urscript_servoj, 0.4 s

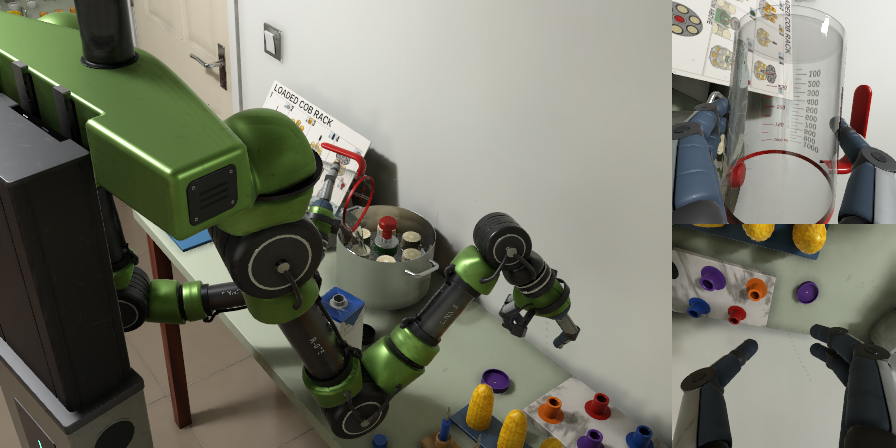R joints 22 15 126 -25 -101 -128, 524 -421 1065, 34 6 -94, -17 98 0, 58, tips 0 -38 146, 12 36 147, -12 37 146. L joints -38 -3 101 -132 -66 -85, 558 105 1094, 86 50 2, 2 -7 100, 111, tips 0 60 146, 12 -65 147, -12 -71 147. Torso joints 645. Base. Camera -380 -765 1902, 61 55 -57, 69 -72 3
servoj([0.3830, 0.2648, 2.1919, -0.4284, -1.7691, -2.2362]) # right
rq_move(139) # right
set_thumb([0.000, -0.038, 0.146]) # right
set_index([0.012, 0.036, 0.147]) # right
set_middle([-0.012, 0.037, 0.146]) # right
servoj([-0.6688, -0.0604, 1.7685, -2.3010, -1.1555, -1.4764]) # left
rq_move(30) # left
set_thumb([0.000, 0.060, 0.146]) # left
set_index([0.012, -0.065, 0.147]) # left
set_middle([-0.012, -0.071, 0.147]) # left
set_torso([0.645])
set_base([0.000, 0.000, 0.0000])

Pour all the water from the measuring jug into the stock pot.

rq_move(137) # right
set_index([0.012, 0.037, 0.147]) # right
set_middle([-0.012, 0.038, 0.147]) # right
servoj([-0.6658, -0.0624, 1.7638, -2.3864, -1.0492, -1.5643]) # left
rq_move(61) # left
set_thumb([0.000, 0.038, 0.148]) # left
set_index([0.012, -0.041, 0.150]) # left
set_middle([-0.012, -0.057, 0.151]) # left
set_base([0.000, 0.000, 0.0002])
